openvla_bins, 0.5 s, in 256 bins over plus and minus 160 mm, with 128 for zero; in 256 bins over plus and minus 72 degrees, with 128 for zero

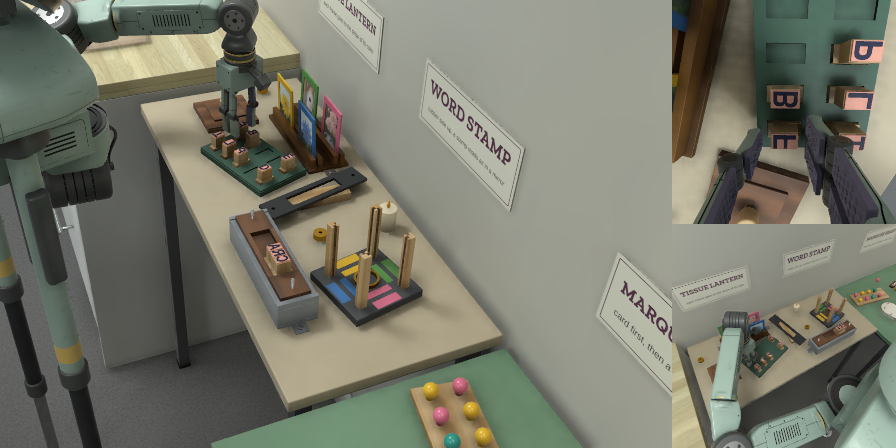R -200 -216 1744, -5 78 63, -72 41 -56, 40. Base. Camera 990, 5 -78 -63

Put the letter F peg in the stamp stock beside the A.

128 128 128 128 128 128 39 128 128 128
